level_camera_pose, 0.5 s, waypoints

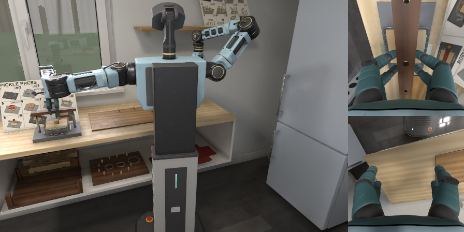R 147 339 1514, 0 100 0, -99 0 -16, 112, tips 19 -66 131, 19 66 131, -19 66 131, -19 -66 131. L -674 512 1304, 0 100 0, -37 0 93, 30, tips 18 23 130, 19 -23 130, -19 -23 130, -19 23 130. Base. Camera 656, 0 38 92, 100 -1 0
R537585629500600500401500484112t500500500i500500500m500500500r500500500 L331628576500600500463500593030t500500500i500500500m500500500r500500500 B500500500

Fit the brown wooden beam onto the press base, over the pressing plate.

L331629576500600500463500593015t500483494i500530487m500530487r500472488
